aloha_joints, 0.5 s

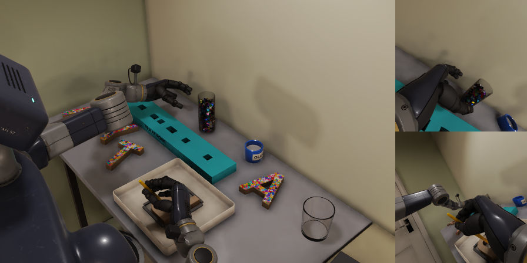R joints 76 37 -112 114 -42 25 143, 352 51 161, -22 97 -11, 84 25 48, 4, tips 15 35 125, 21 54 126, 4 54 125, -13 53 122, -28 50 109. L joints 8 86 114 47 -25 -68 -29, 734 361 118, 49 -79 -38, -85 -52 0, 84, tips 15 2 124, 24 -96 126, 6 -96 125, -10 -40 66, -21 -39 59. Torso joints 462. Base. Camera -89 -632 926, 53 60 -59, 73 -68 -2
[0.134, 1.505, 1.987, 0.827, -0.439, -1.192, -0.503, 0.87, 0.015, 0.002, 0.124, 0.024, -0.096, 0.126, 0.006, -0.096, 0.125, -0.010, -0.040, 0.066, -0.021, -0.039, 0.059, 1.318, 0.652, -1.949, 1.984, -0.738, 0.439, 2.499, 0.04, 0.015, 0.035, 0.125, 0.021, 0.054, 0.126, 0.004, 0.054, 0.125, -0.013, 0.053, 0.122, -0.028, 0.050, 0.109, 0.462, 0.000, 0.000, 0.000]

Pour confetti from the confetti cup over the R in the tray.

[0.135, 1.504, 1.987, 0.825, -0.439, -1.190, -0.503, 0.87, 0.015, 0.003, 0.124, 0.024, -0.096, 0.126, 0.006, -0.096, 0.125, -0.010, -0.040, 0.066, -0.021, -0.039, 0.059, 1.331, 0.755, -2.009, 2.149, -0.723, 0.297, 2.546, 0.00, 0.016, 0.053, 0.119, 0.020, 0.045, 0.123, 0.004, 0.049, 0.123, -0.012, 0.049, 0.121, -0.028, 0.050, 0.109, 0.462, 0.000, 0.000, 0.000]
